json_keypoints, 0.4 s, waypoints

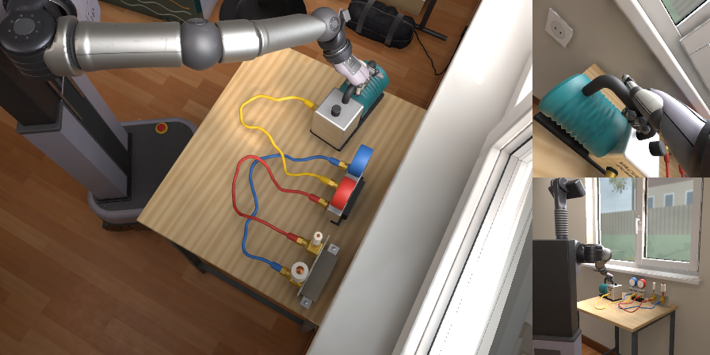R 685 -113 119, 3 1 -100, 72 -69 1, 0, tips 54 83 63, 18 34 61, 4 34 55, -10 34 58. Base. Camera 441 -689 1101, 1 35 -94, 100 -9 -2
{"arm": {"points": [681.2, -114.3, 238.4, 678.0, -105.8, 118.4, 692.4, -119.7, 118.7], "thumb": [53.8, 83.0, 63.3], "index": [18.0, 33.9, 60.7], "middle": [4.0, 34.1, 54.5], "ring": [-9.7, 33.8, 58.2]}, "base": [0.0, 0.0, 0.000]}

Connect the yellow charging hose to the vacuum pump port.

{"arm": {"points": [681.7, -113.5, 251.9, 670.8, -109.6, 132.0, 685.0, -123.7, 132.0], "thumb": [54.5, 80.4, 66.8], "index": [19.0, 33.9, 54.7], "middle": [3.9, 35.0, 48.4], "ring": [-9.7, 33.7, 52.8]}}
